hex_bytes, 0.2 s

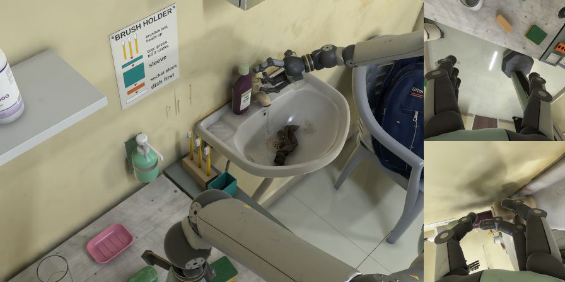R 179 1072 1223, -94 31 -14, 31 95 4, 8, tips 0 -42 145, 23 21 146, 0 -16 121, -23 23 145. L -28 919 384, 0 100 0, 53 0 85, 126, tips 0 76 145, 23 -74 147, 0 -74 147, -23 -74 147. Base. Camera 1259, 1 75 66, 100 -1 0

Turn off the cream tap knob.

7F97FC7FD7FA8B4831EE78008008008008127FC800800800800800800800800800800800800000800800800800800800800800800800800800800801803
